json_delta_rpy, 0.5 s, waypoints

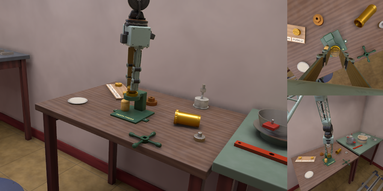R 422 -611 913, -1 1 -100, -64 -77 0, 40. Camera -471 -1132 1198, 84 44 -31, 48 -87 7

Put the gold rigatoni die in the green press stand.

{"arm": {"position": {"x": 0.5, "y": 0.2, "z": -14.7}, "rotation": {"roll": -0.3, "pitch": -0.5, "yaw": 0.0}, "grip": 0.19}}
